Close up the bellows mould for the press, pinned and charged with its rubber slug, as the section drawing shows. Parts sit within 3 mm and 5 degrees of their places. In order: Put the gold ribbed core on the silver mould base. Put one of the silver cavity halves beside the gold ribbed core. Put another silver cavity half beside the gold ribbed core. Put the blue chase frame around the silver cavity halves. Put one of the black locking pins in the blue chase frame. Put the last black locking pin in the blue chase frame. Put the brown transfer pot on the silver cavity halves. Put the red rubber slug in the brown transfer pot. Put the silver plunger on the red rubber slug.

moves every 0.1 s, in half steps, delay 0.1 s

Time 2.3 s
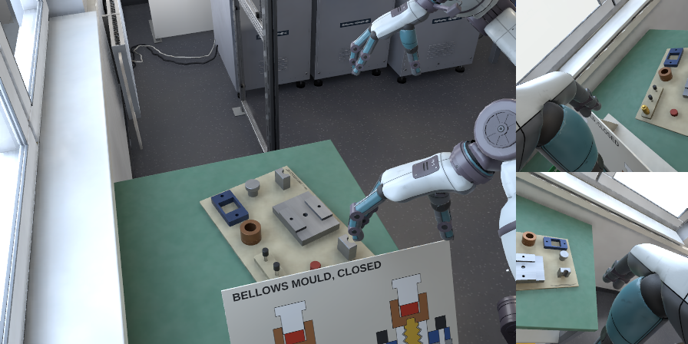C541 R571667535499600500401500514119t521486652i530630654m506630655e657669613 L552664399500600500599500486119t521514652i530370654m506370654e612668301

hold
Ri499500500m500498500
Ri497500500m500476498
Ri494500500m501446482
Ri493500499m502435454
Rm502455450
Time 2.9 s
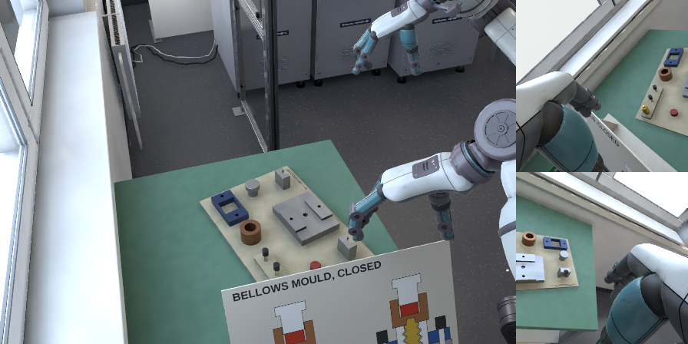C541 R571667535499600500401499514101t521486652i525629653m506586643e657669613 L552664399500600500599500486119t521514652i530370654m506370654e612668301

Rm502482466
hold
Rm500498492
Ri500499500m500499494
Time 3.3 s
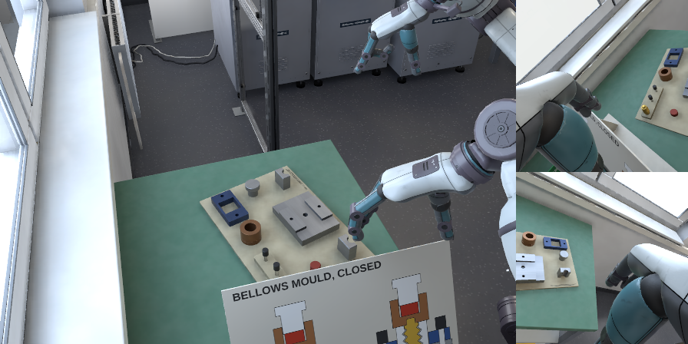C541 R571667535499600500401499514084t521486652i522626654m508555598e657669613 L552664399500600500599500486119t521514652i530370654m506370654e612668301

R495502494500498500500t500503501i500496501m500500496
R491508485500496500500t500507501i499494500
R483514469500494500500t500510501i499494499
R476520456500490500500t500510500i500495498
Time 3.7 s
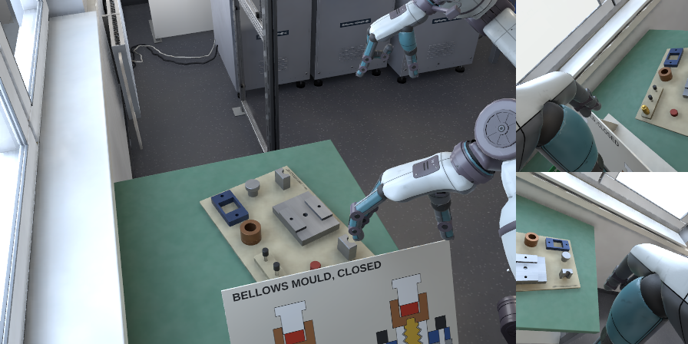C541 R569668533499600500401499512073t522492653i521616657m508554593e656669612 L552664399500600500599500486119t521514652i530370654m506370654e612668301

R466526443498486500500t500510500
R457532430498482502500t500510500i500496499e450496477
R452536422498480502500t500510500i500493500
R452536418498480502500t500511500i500490500
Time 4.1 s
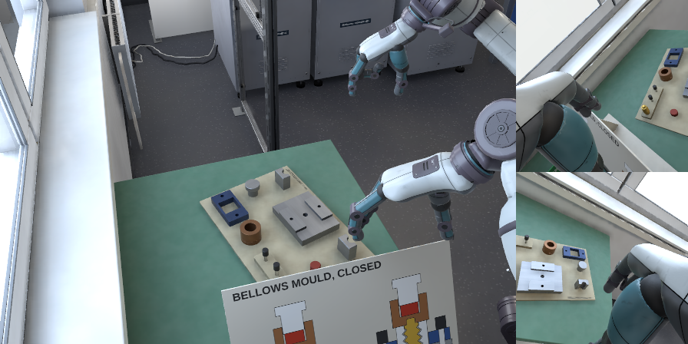C541 R561674519499600500400499500057t522505653i522610654m508554593e646668609 L552664399500600500599500486119t521514652i530370654m506370654e612668301

R452536418498480502500t500511500i500490500
R452538418498478502500t500511500i500490500e439506466
R452538418498478502500t500510500i500490500e440508465
R452536418498480502500t500509500i501490500e440510463
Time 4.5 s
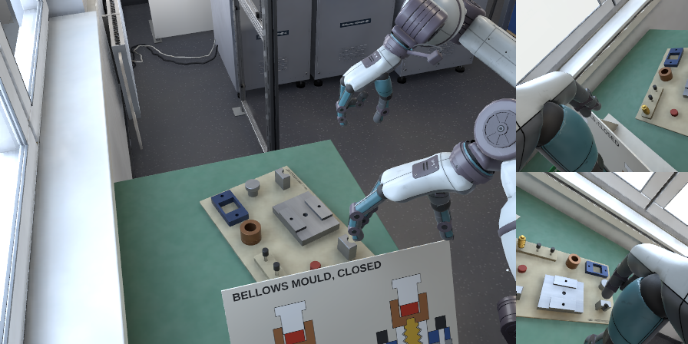C541 R549683499499600499402499482034t522520653i522595655m508554593e629669599 L552664399500600500599500486119t521514652i530370654m506370654e612668301

R452536418498480502500t500508500i500495500e438512458
R452538418496480502500t500502500i500496500e440516455
R450538418496480504500t500502500e442520455
R452538420498480504500i500497500m500500499e444522455
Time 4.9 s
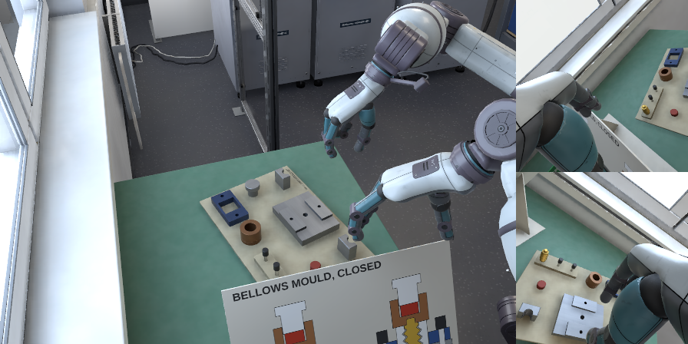C541 R539691481498600498406497467025t521526653i522589655m508554593e615672589 L552664399500600500599500486119t521514652i530370654m506370654e612668301

R452536420498480504500t500507499i501492499m500500497e443518449
R452538418498480502500t500501500i500499500m500500501e445516445
R450536418498480502500i500502500m500500501
R450538418498480504500
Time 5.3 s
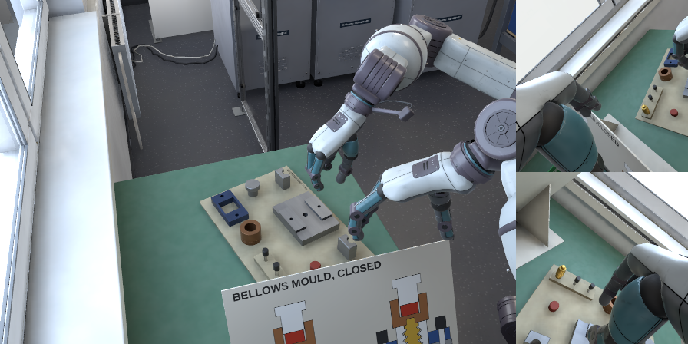C541 R529698465498600497411497455020t521529653i523585654m509554592e605675580 L552664399500600500599500486119t521514652i530370654m506370654e612668301

R450538418498478504500t500499500
R450538418498478504500
R452536420498480502500
R452538420498480502500
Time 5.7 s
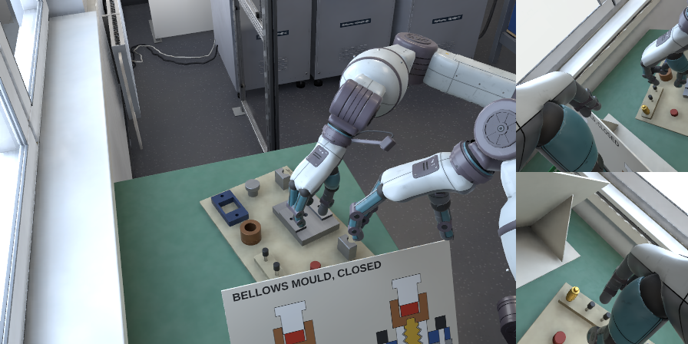C541 R517707445497600497420495440023t521528653i523588654m509554593e591681562 L552664399500600500599500486119t521514652i530370654m506370654e612668301

R455540426498482504500
R460544435498486504500e471522445
R472546454498490504500
R484546475498492502500
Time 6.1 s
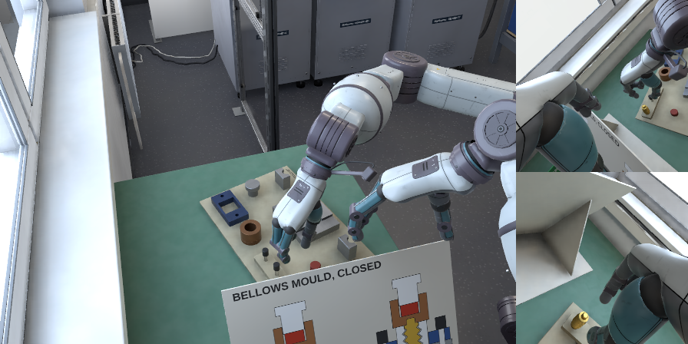C541 R509716430496600496428494431023t521528653i523588654m509554593e584686550 L552664398500600500599500486119t521514652i530370654m506370654e612667301

R493542491
R498528496
R500518498
R500512500
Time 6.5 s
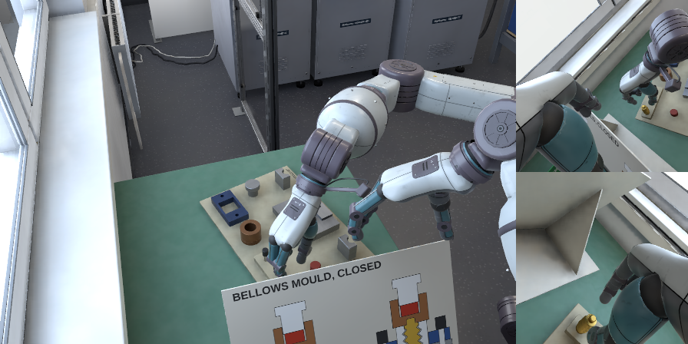C541 R508723429496600495429494430023t521528653i523588654m509554593e584690549 L552664399500600500599500486119t521514652i530370654m506370654e613668301

hold
hold
R498502500
R496508498
R491518495500500502500
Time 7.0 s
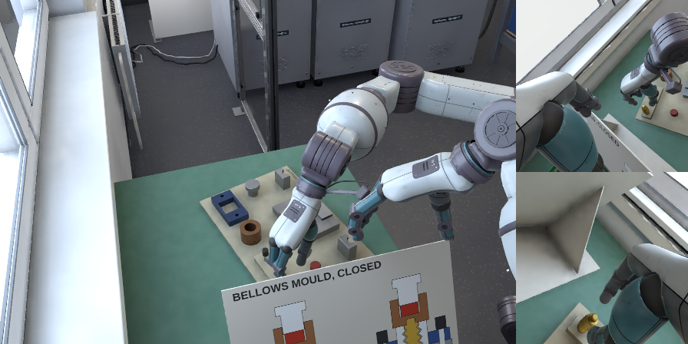C541 R507724429495600495429493430023t521528653i523588654m509554593e583691549 L552664399500600500599500486119t521514652i530370654m506370654e613668301

R493528495
R496534498
R498530500
R500522500t500502500i500499500
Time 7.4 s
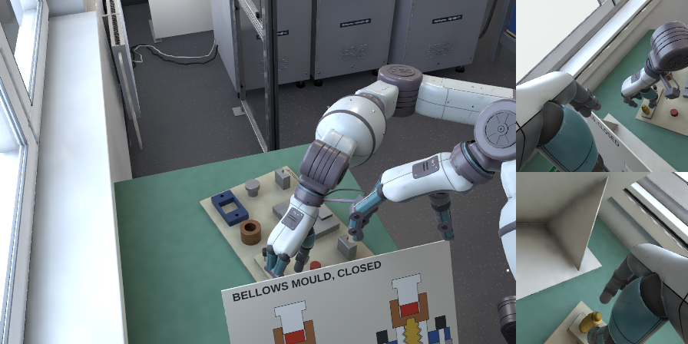C541 R506729428495600495429493430023t521528653i523588654m509554593e583694549 L552664399500600500599500486119t521514652i530370654m506370654e613668301

R502514500t500505500i500496500
hold
R500502500t500504500i500496500
Rt500504500i500496500
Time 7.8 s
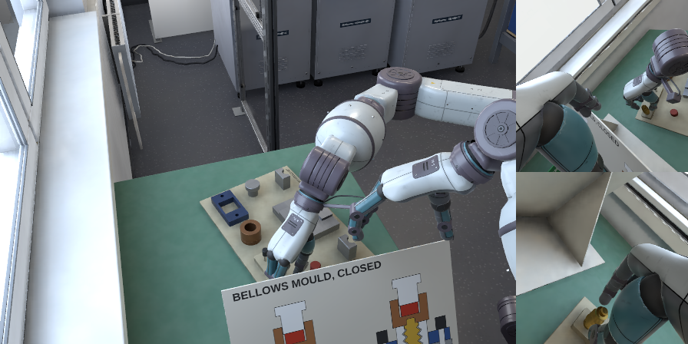C541 R506733428495600495429493430017t521532653i523585655m509554593e583696549 L552664399500600500599500486119t521514652i530370654m506370654e613668301

Ri501496500
Rt500504500i501496500
Rt500504500i501496500
Rt500504500i500496500
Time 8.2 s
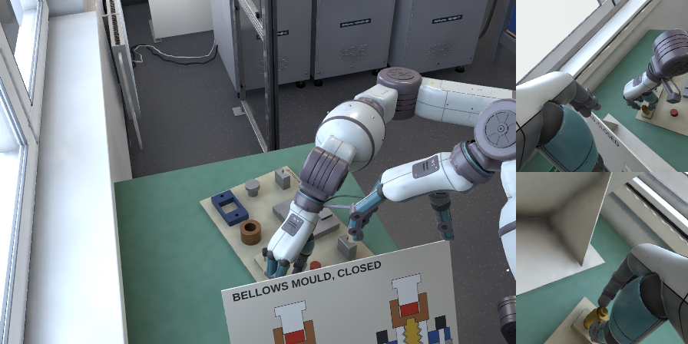C541 R506733428495600495429493430010t522537653i524580655m509554593e583696549 L552664399500600500599500486119t521514652i530370654m506370654e613668301

Rt500499500i500496500
Ri500496500
Rt500505499i500497499
Rt501512497i501492497m500500497
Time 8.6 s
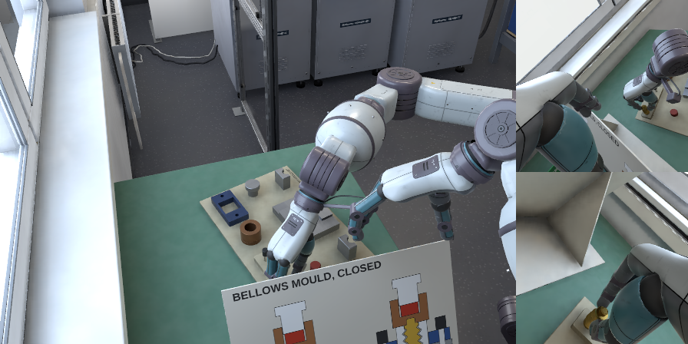C541 R506733428494600495429493430008t522537653i524576655m509554593e583696549 L552664399500600500599500486119t521514652i530370654m506370654e613668301

Rt501517495i502487495m500499496
Ri502486495m500500496
R500496500m500500496
R500486500t502514496m500500496
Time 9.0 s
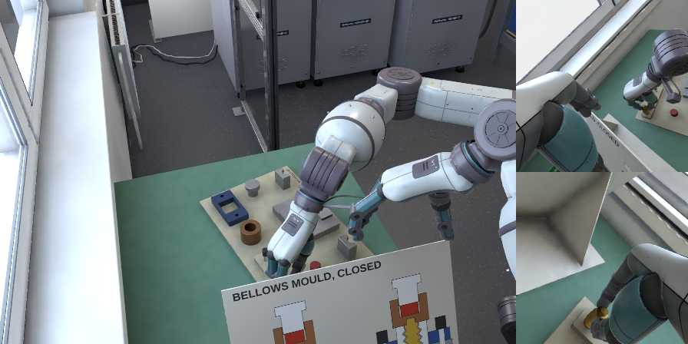C541 R506733428495600495429493430004t521540652i524574654m509554589e583696549 L552664399500600500599500486119t521514652i530370654m506370654e613668301

R500470504500502500500i502487496m500500496
R501450512500506500500m500500496
R507438529500512500500
R513442557500522498500m500500496
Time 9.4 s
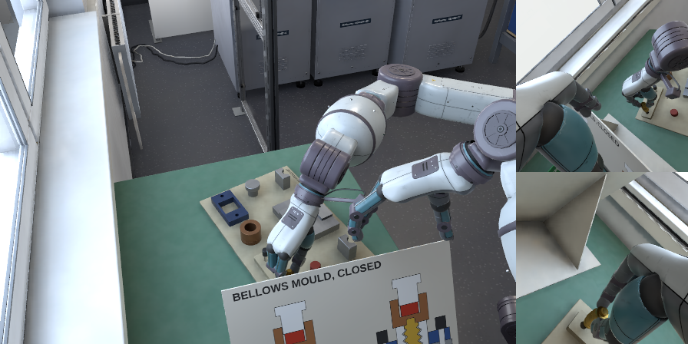C541 R506727430494600495428493431004t521540653i524574654m509554584e584693549 L552664399500600500599500486119t521514652i530370654m506370654e613668301

R517454579500530498500
R518472589500534500500e536472565
R521486592500536500500t503515496m500501498e538478565
R521496592502536498500e540484563
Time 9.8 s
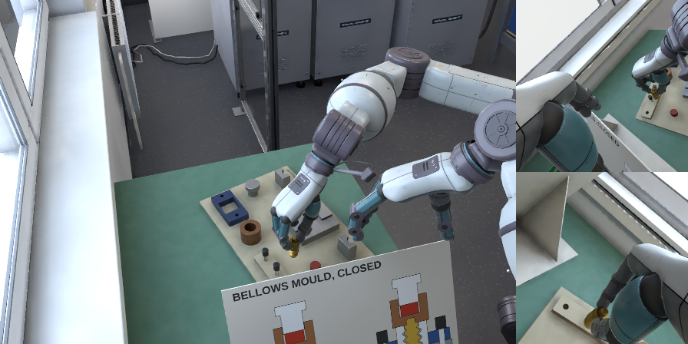C541 R510717445494600496415493448004t521540653i524574654m509554580e590686561 L552664399500600500599500486119t521514652i530370654m506370654e613668301

R521504592502536498500
R521508590502536500500
R520516588502536500500
R518518583502532500500
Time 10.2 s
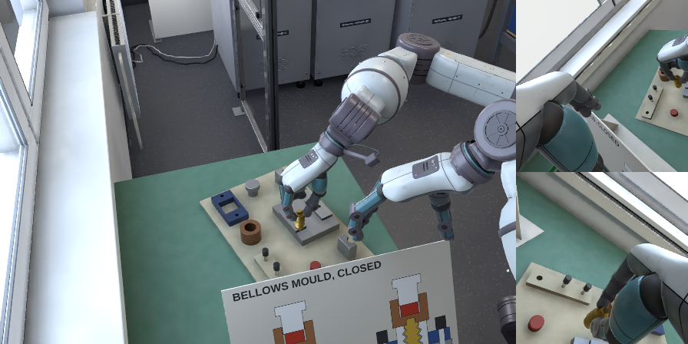C541 R515718468493600498403493476004t521540653i524575654m509555578e601684577 L552664399500600500599500486119t521514652i530370654m506370654e613668301

R515522571502528498500
R513524555502522498500
R510522539502516500500
R506520526502510500500
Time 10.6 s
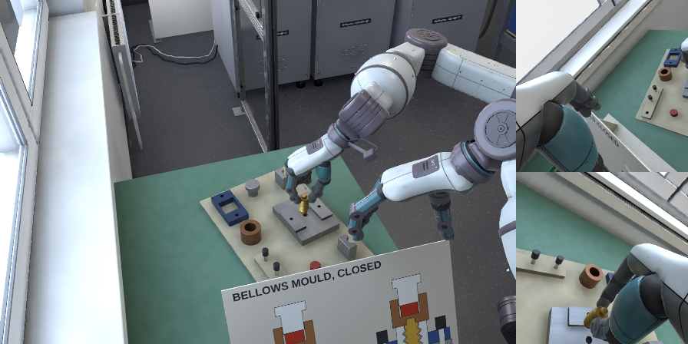C541 R518722482493600499400493496004t521540653i524575654m509555578e607687584 L552664399500600500599500486119t521514652i530370654m506370654e613668301

R501516514502506500500
R501512506
R500508502
hold
